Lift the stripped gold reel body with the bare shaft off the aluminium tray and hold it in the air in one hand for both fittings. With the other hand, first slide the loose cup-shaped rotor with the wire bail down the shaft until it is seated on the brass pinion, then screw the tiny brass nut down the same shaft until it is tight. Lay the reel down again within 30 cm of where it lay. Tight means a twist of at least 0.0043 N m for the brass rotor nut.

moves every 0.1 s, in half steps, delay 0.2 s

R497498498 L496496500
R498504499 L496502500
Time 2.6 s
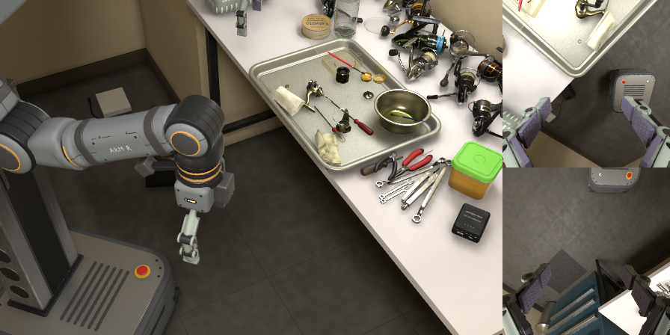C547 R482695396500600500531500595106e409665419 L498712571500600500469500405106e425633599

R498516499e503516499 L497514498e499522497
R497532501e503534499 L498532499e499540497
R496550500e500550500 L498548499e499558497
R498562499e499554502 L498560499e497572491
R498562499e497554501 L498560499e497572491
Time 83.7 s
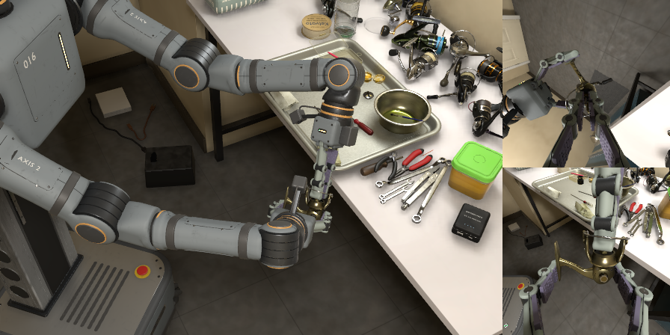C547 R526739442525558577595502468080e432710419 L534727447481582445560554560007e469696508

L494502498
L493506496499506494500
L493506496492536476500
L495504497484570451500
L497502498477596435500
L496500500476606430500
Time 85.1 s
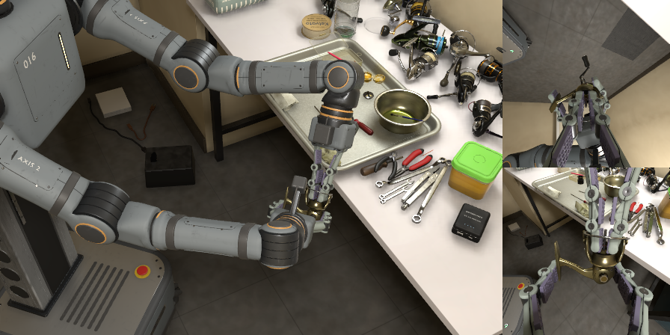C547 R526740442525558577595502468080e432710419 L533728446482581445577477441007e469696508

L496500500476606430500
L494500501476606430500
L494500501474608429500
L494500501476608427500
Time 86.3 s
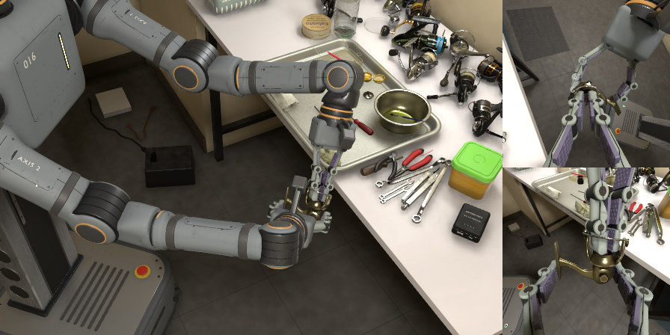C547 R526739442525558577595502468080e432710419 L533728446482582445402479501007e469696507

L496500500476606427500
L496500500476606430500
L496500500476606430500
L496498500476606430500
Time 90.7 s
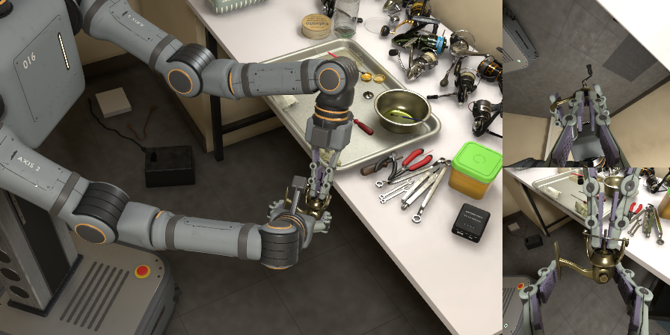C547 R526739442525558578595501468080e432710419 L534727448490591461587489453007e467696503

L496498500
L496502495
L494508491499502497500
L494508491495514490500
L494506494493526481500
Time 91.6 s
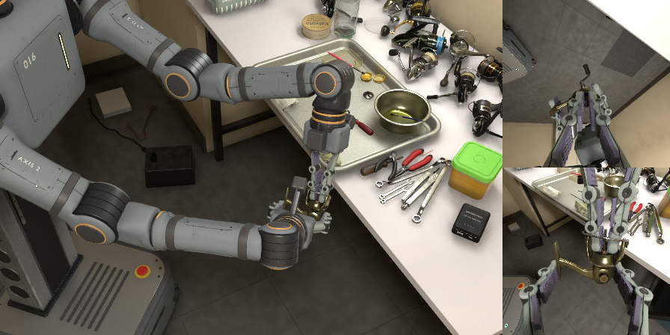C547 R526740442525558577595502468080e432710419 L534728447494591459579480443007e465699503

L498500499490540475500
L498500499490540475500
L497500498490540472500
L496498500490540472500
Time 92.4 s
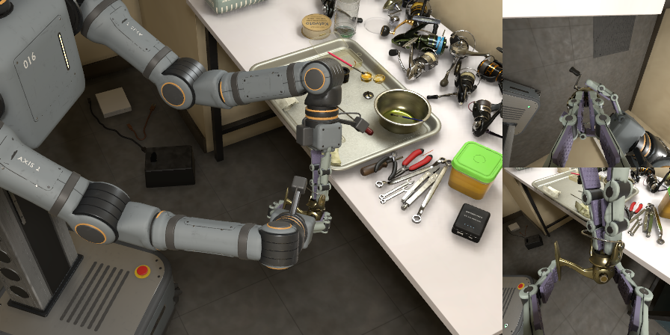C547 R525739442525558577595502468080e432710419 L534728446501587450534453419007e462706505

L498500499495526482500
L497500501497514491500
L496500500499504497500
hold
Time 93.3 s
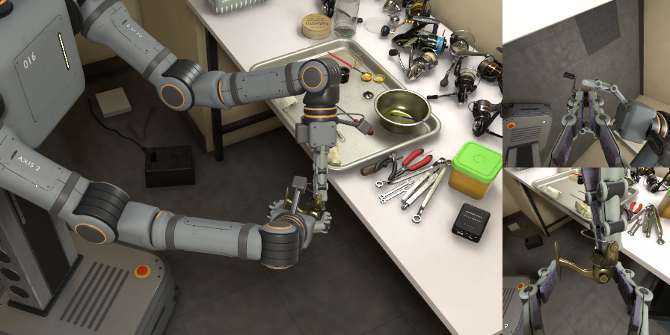C547 R526739442525558577595502468080e432710419 L534728446502584445506445417007e461708506

L497498501494534477500
L498498499492536476500
L498498499490538475500
L498498499490538475500
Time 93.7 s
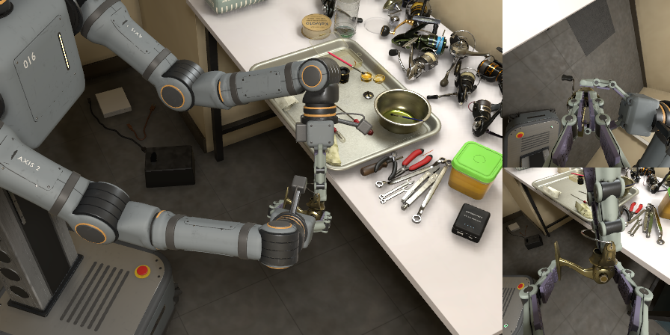C547 R526739442525558577595501468080e432710419 L534728446502582442488443419007e461709507

L497498501490538475500
L497498501492536476500
L496498500492536476500
L496498500492534476500
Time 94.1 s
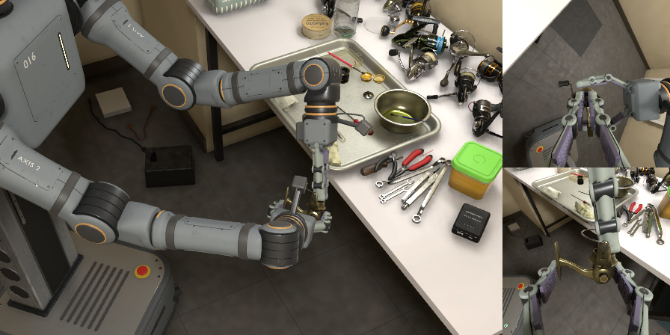C547 R526739442525558577595502468080e432710419 L534728446500577437459442429007e461710510

L497498501495524482500
L497498501
hold
hold
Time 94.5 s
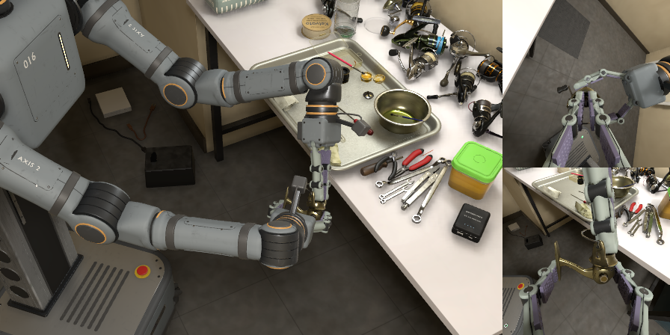C547 R526739442525558577595502468080e432710419 L534728446498575434442446439007e462710511

L497498501500500500500
hold
L497496501
L498494503
L500492504501494503500
L501494503502484511500
L500496500505474518500
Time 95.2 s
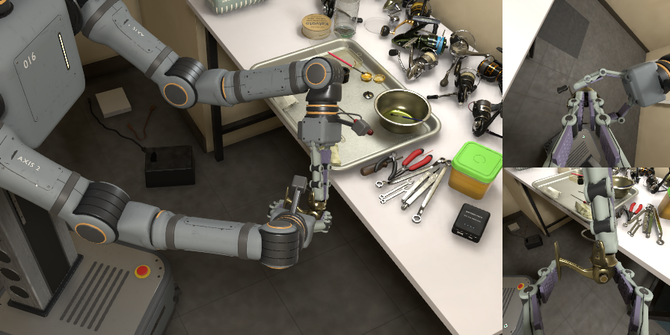C547 R526739442525558578595501468080e432710419 L534727446498575434442446439007e462710511

L498498499508468522500
L498498499508474517500
L497502498505484510500
L497502498500500500500
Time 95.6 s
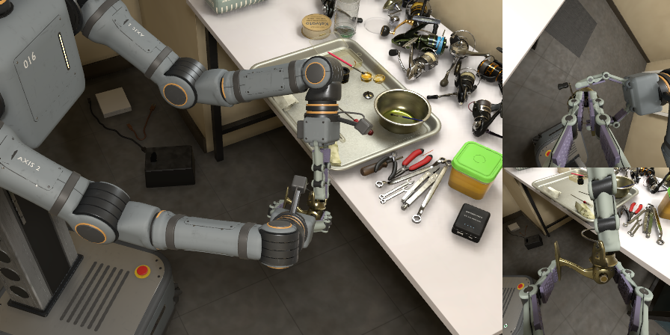C547 R526739442525558577595501468080e432710419 L534727446500577436458442430007e462710510

L497502498495514490500
L498498499493526481500
L497498501492532478500
L496498500494534477500
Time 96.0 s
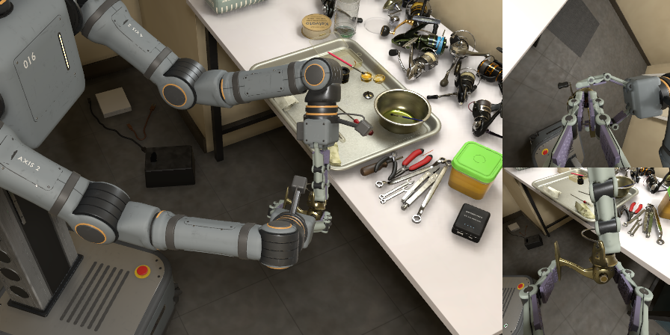C547 R526739442525558577595501468080e432710419 L534728446500577436457443430007e462710509

L496498500491534477500
L496498500491534477500
L496498500491534477500
L496496500494534477500
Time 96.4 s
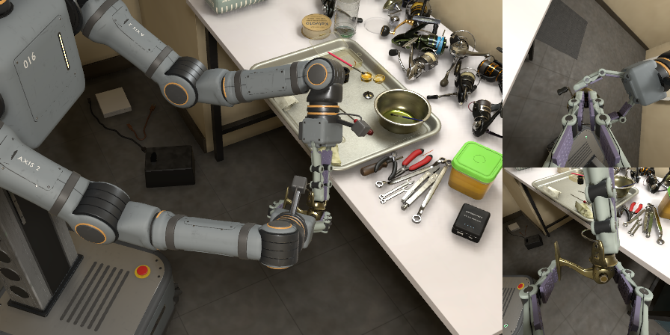C547 R526739442525558577595501468080e432710419 L534728446497574433436447444007e462710511

L496496500494534477500
L496496500492532478500
L496498500491532477500
L497498501493526481500
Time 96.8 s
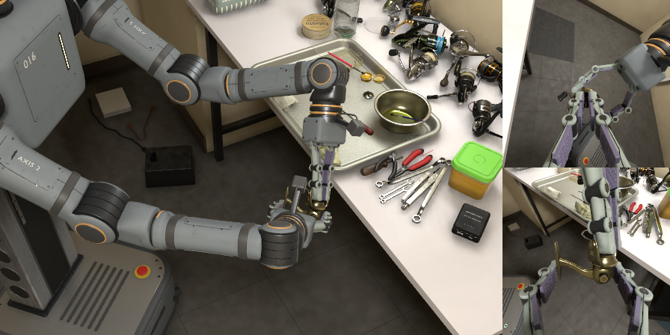C547 R526739442526558578595501468080e432710419 L534727446492572431418456464007e464708512

L497498501496516488500
hold
hold
hold
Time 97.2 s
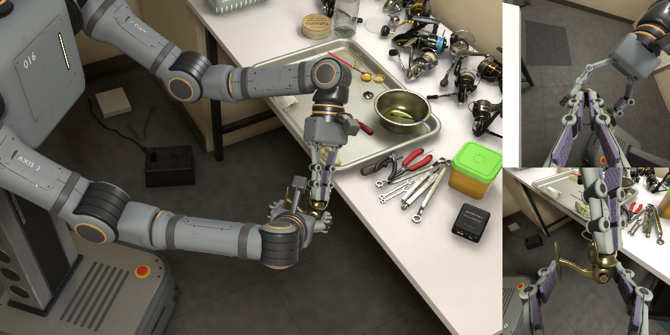C547 R526739442525558577595501468080e432710419 L534727446490570429411462475007e464708512

hold
hold
L497498498
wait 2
L497494501
L498492503502498501500
L500492504502488508500
L501496503506476516500
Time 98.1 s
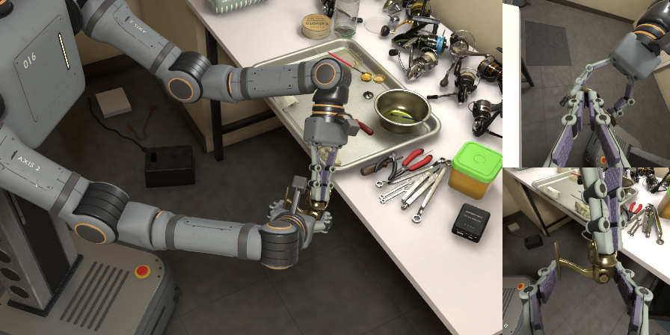C547 R526739442526558577595501468080e432710419 L534727446490570429411462475007e464707512

L499498502506466523500
L497498501508464524500
L497498501508462524500
L499498502508464524500
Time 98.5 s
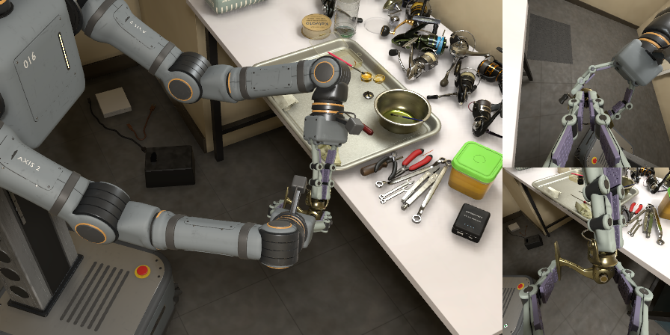C547 R526739442525558578595501468080e432710419 L534727446493571430418456464007e464708512

L497498501506476516500
L497498501503488509500
hold
hold
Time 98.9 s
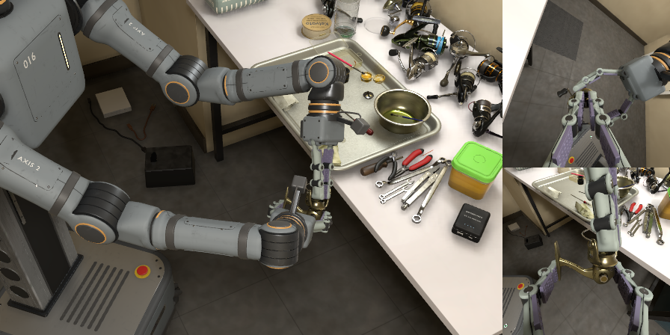C547 R526739442525558577595501468080e432710419 L534727446497574433435448445007e463709511

hold
L497500498
L495502497499502497500
L495502497497512491500
L497500498494522484500
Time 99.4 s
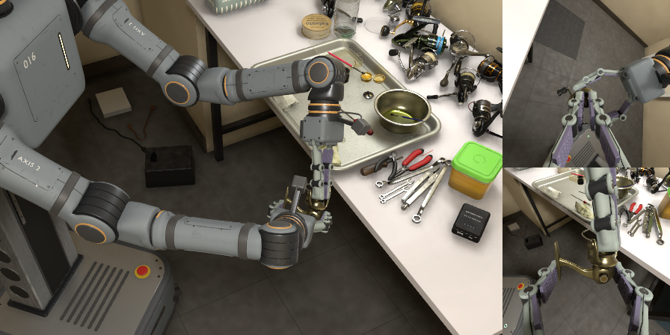C547 R526739442525558578595501468080e432710419 L534727446497574433435447445007e463709511

L496500500491530480500
L496498500492534478500
L496498500492534478500
L496498500494534477500
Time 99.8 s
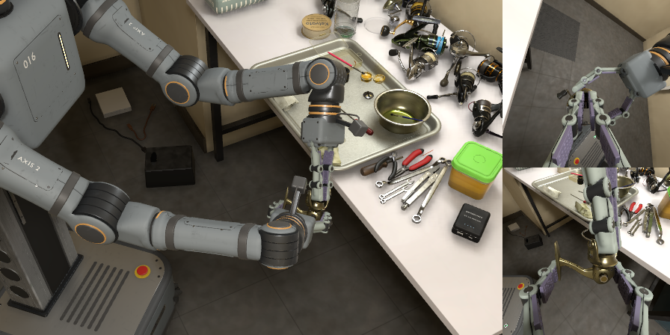C547 R526740442525558577595502468080e432710419 L534727446495572431424452456007e463709512

L496498500491532477500
L496498500491532477500
L496498500492532478500
L496498500494534477500
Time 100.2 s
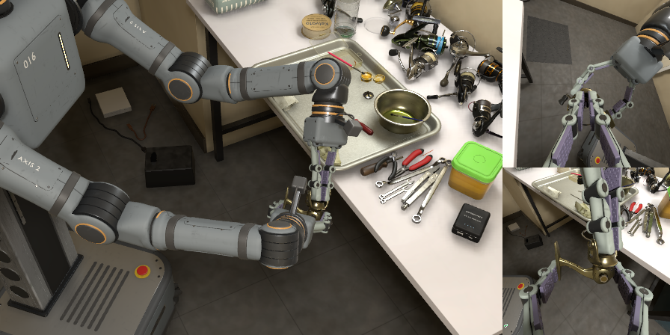C547 R526739442525558577595502468080e432710419 L534727446490571430412461472007e464708512

L496498500494534477500
L496498500492532478500
L496498500494522484500
hold
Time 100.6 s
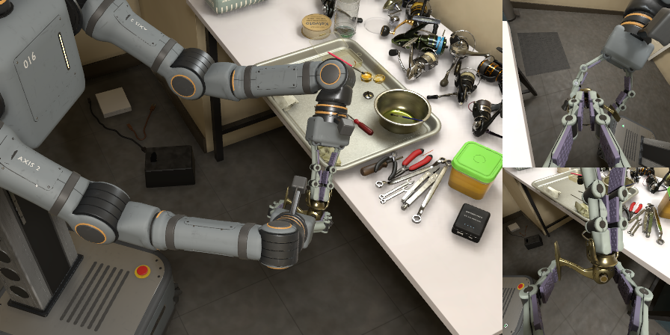C547 R526740442525558577595502468080e432710419 L533727446485569429404472493007e466705512

hold
hold
L497496501
L498494503501498503500
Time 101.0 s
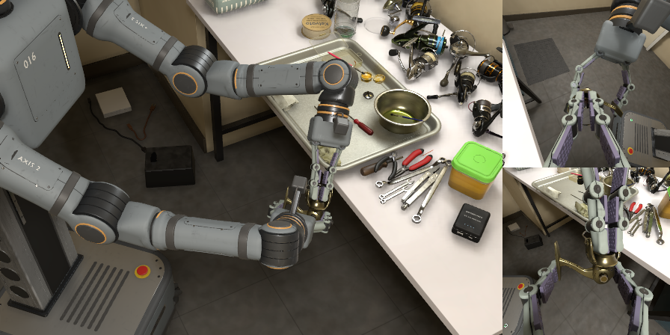C547 R526739442525558577595502468080e432710419 L533727446483568429402479503007e467704512

L500494504502488508500
L501494503505478515500
L499496502507470519500
L497496501508468522500
L497498501508468522500
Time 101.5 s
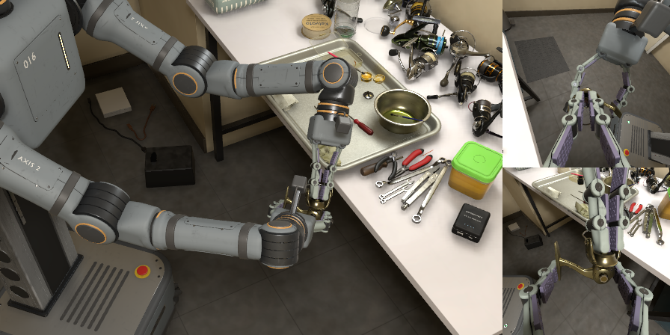C547 R526739442525558578595501468080e432710419 L534727446484568429403475497007e467704513

L497498501508468522500
L497500501508468522500
L497500501508468522500
L498500499505478515500
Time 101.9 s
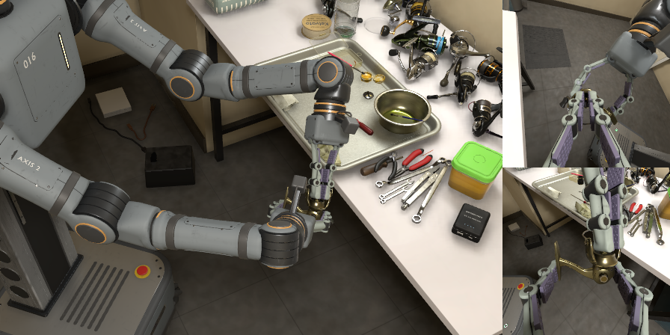C547 R526739442525558578595501468080e432710419 L534726446489570429410463477007e465707512

L497502498503492507500
L497502498497510493500
L497500498495526482500
L496498500492534476500
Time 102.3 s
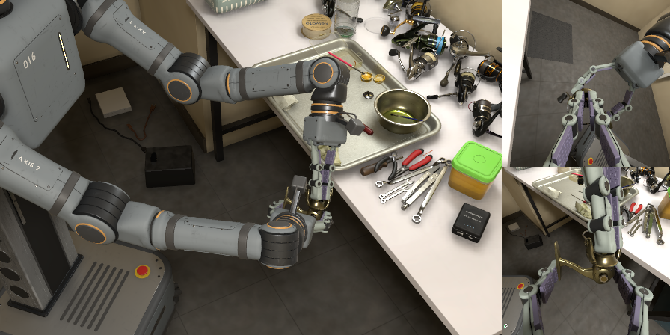C547 R526739442525558577595501468080e432710419 L534727446492571430418456463007e464708512

L496498500491538473500
L496498500491538473500
L496498500491538473500
L496498500490538475500
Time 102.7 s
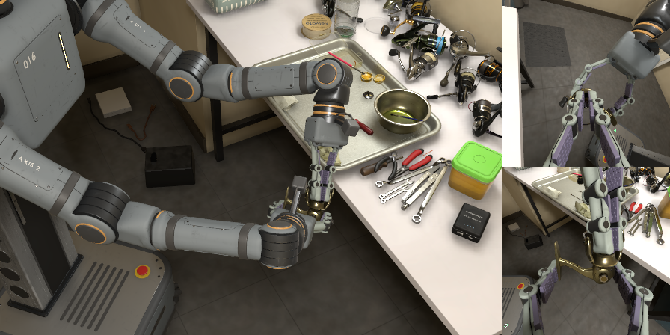C547 R526739442525558577595502468080e432710419 L534727446489570429408465480007e465707512

L496498500490536475500
L496498500494526484500
hold
L496498500499504497500
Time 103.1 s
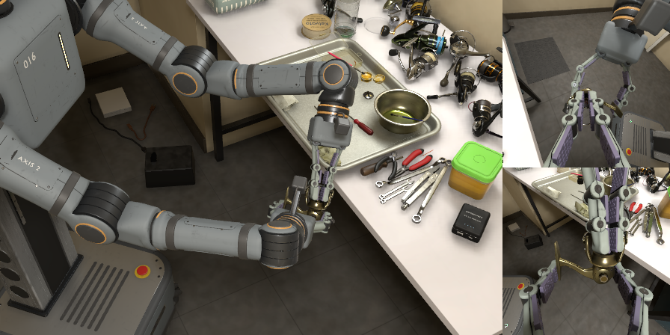C547 R526739442525558577595502468080e432710419 L533727445483568429402479504007e467703512

hold
hold
L496496502
L498494503502496501500
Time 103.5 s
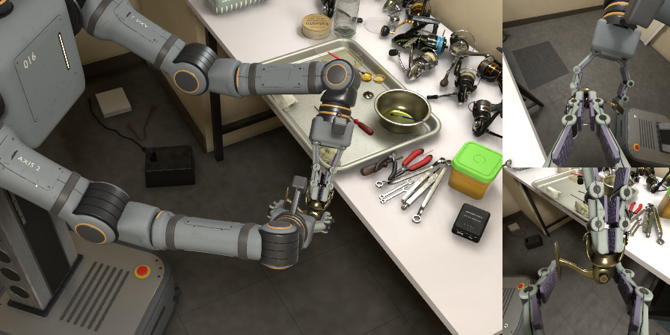C547 R526739442525558577595502468080e432710419 L533727445481568429402483510007e468702512

L498494503503486509500
L499496502505474518500
L497500501505476515500
L497500498
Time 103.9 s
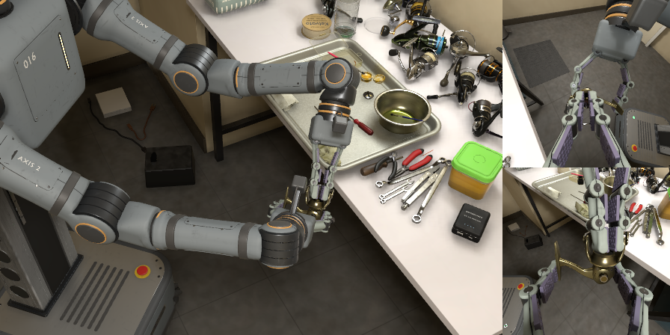C547 R526739442525558578595501468080e432710419 L533727446482568429402480505007e467703512

L497502498
L497500498498504499500
L496500500494526484500
L494498501488550466500
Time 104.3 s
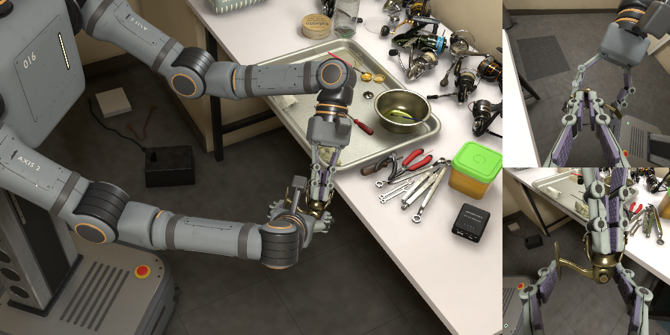C547 R526739442525558577595502468080e432710419 L533727446485569429403475497007e466705513

L493498500484568454500
L493498500483568453500
L494498501488548466500
L494498501495524482500
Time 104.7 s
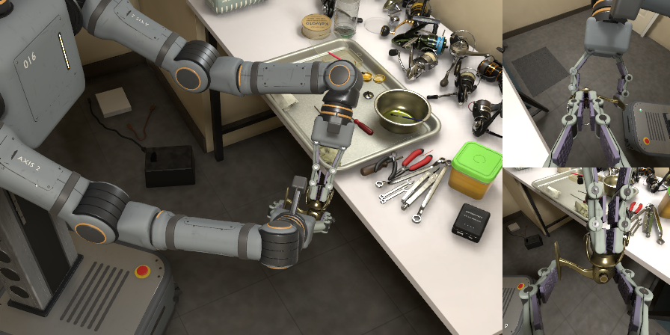C547 R526740442526558577595502468080e432710419 L533727446477567430404495526007e469700512

hold
hold
hold
L496498500499508494500
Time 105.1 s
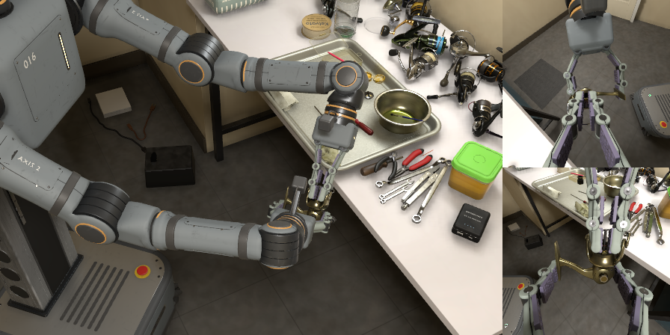C547 R526739442525558577595502468080e432710419 L533727446473567431409506541007e471695512

L496498500495516490500
L496496500495522485500
L494498501494522484500
L494496501495522485500
L494498501494522484500
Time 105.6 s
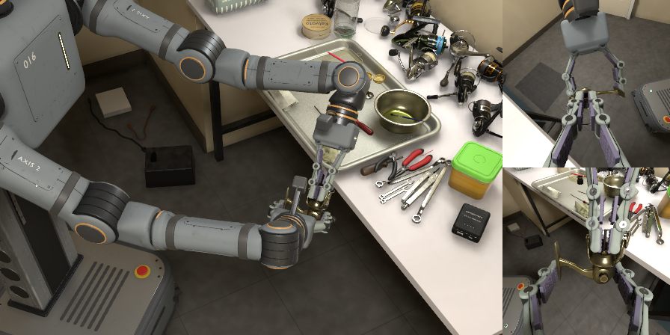C547 R526739442526558577595502468080e432710419 L533727446471567432413511548007e472692511

L494496501494522484500
L493496503495520485500
L495492504498514489500
L496490507499506494500
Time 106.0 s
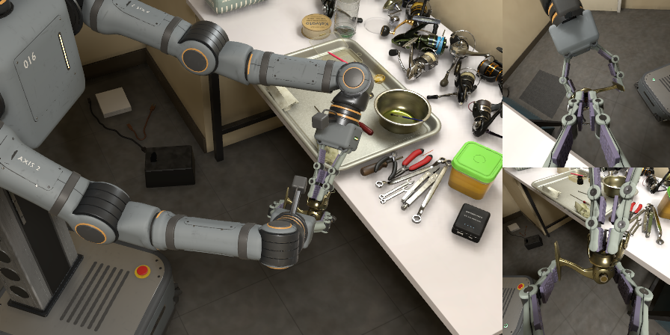C547 R526739442526558577595502468080e432710419 L533727446468568434423522560007e474684510

hold
hold
hold
L493494503
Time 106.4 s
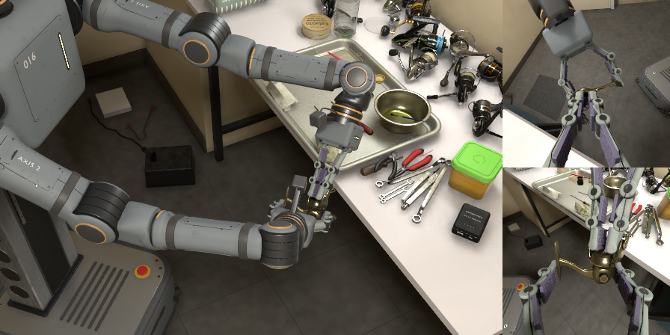C547 R526739442526558578595501468080e432710419 L533726446467569435427524563007e475682510

hold
hold
hold
L497478515
